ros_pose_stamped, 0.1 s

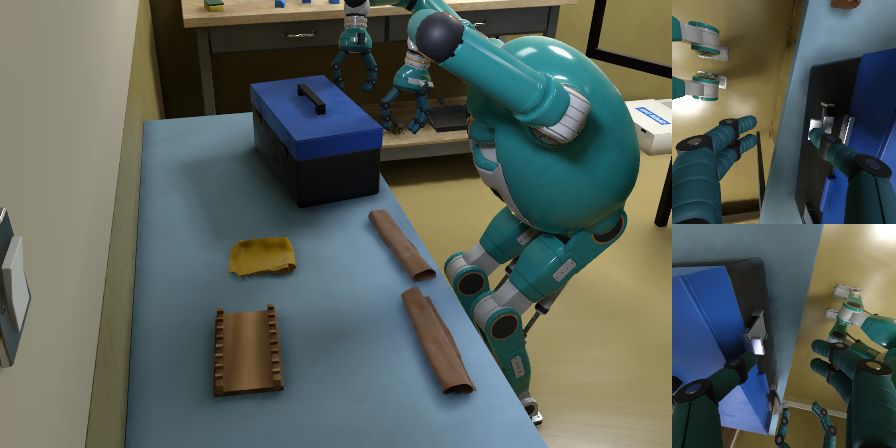R 397 -278 162, 12 36 -93, -98 -12 -17, 59, tips 0 -39 146, 12 38 147, -12 37 147. L 342 -53 134, 25 4 -97, 96 12 25, 57, tips 0 36 146, 12 -38 147, -12 -38 147. Base. Camera 874 1449 788, -21 -84 -51, -97 24 0
right_pose: {position: {x: 0.3967, y: -0.2778, z: 0.1624}, orientation: {x: -0.744, y: 0.639, z: 0.073, w: 0.178}}
right_gripper: {position: 0.0593}
right_thumb: {thumb_x: 0.0000, thumb_y: -0.0388, thumb_z: 0.1455}
right_index: {index_x: 0.0115, index_y: 0.0379, index_z: 0.1468}
right_middle: {middle_x: -0.0115, middle_y: 0.0372, middle_z: 0.1470}
left_pose: {position: {x: 0.3420, y: -0.0534, z: 0.1342}, orientation: {x: 0.656, y: 0.744, z: 0.096, w: 0.082}}
left_gripper: {position: 0.0570}
left_thumb: {thumb_x: 0.0000, thumb_y: 0.0364, thumb_z: 0.1455}
left_index: {index_x: 0.0115, index_y: -0.0378, index_z: 0.1469}
left_middle: {middle_x: -0.0115, middle_y: -0.0377, middle_z: 0.1468}
base: {forward: 0.0000, left: 0.0000, turn_left: 0.000}

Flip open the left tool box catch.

right_pose: {position: {x: 0.3973, y: -0.2779, z: 0.1621}, orientation: {x: -0.744, y: 0.639, z: 0.073, w: 0.178}}
right_gripper: {position: 0.0596}
right_thumb: {thumb_x: 0.0000, thumb_y: -0.0391, thumb_z: 0.1455}
right_index: {index_x: 0.0115, index_y: 0.0375, index_z: 0.1466}
right_middle: {middle_x: -0.0115, middle_y: 0.0376, middle_z: 0.1470}
left_pose: {position: {x: 0.3383, y: -0.0534, z: 0.1261}, orientation: {x: 0.656, y: 0.745, z: 0.095, w: 0.080}}
left_gripper: {position: 0.0640}
left_thumb: {thumb_x: 0.0000, thumb_y: 0.0434, thumb_z: 0.1455}
left_index: {index_x: 0.0115, index_y: -0.0375, index_z: 0.1470}
left_middle: {middle_x: -0.0115, middle_y: -0.0380, middle_z: 0.1469}
base: {forward: 0.0002, left: 0.0002, turn_left: 0.000}
